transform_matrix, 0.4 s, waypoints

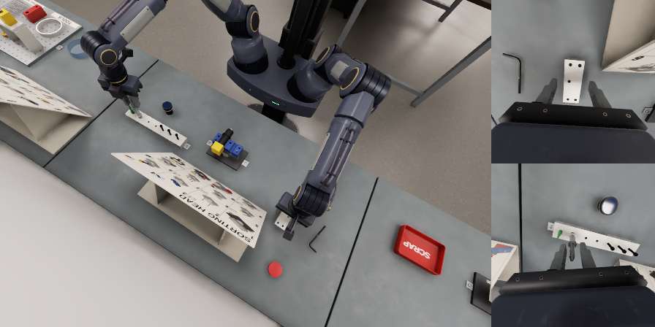R 574 -350 966, 0 0 -100, -34 94 0, 26. L 621 318 900, 0 0 -100, -7 -100 0, 62. Base. Camera 838 204 1648, -37 -13 -92, -50 86 9
right matrix: -0.940 -0.341 -0.001 0.574 -0.341 0.940 -0.004 -0.350 0.003 -0.003 -1.000 0.966; gripper: 0.026
left matrix: 0.998 -0.069 -0.001 0.621 -0.069 -0.998 0.000 0.318 -0.001 0.000 -1.000 0.900; gripper: 0.062
base: 0.000 0.000 0.000

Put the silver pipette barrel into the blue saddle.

right matrix: -0.940 -0.340 0.003 0.574 -0.340 0.940 0.005 -0.351 -0.004 0.004 -1.000 0.966; gripper: 0.000
left matrix: 0.998 -0.057 0.002 0.621 -0.057 -0.998 0.001 0.318 0.002 -0.001 -1.000 0.900
base: 0.000 0.001 -0.001
